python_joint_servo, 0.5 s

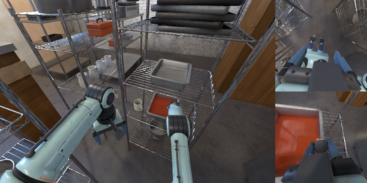R joints 10 40 -38 76 -37 14 38, 459 -622 118, 35 -62 -70, -65 -70 29, 46. L joints -48 22 3 71 -20 97 48, 293 -47 404, 0 0 -100, 0 -100 0, 94. Torso joints 296. Camera 32 -38 841, 69 -34 -64, -45 -90 0
right.servo_j([0.167, 0.700, -0.665, 1.320, -0.637, 0.236, 0.658])
right.gripper.move(0.046)
left.servo_j([-0.831, 0.390, 0.050, 1.238, -0.347, 1.695, 0.845])
left.gripper.move(0.094)
torso.move(0.296)

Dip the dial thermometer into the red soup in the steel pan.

right.servo_j([0.444, 0.794, -0.094, 1.026, -0.566, 0.334, 0.143])
right.gripper.move(0.040)
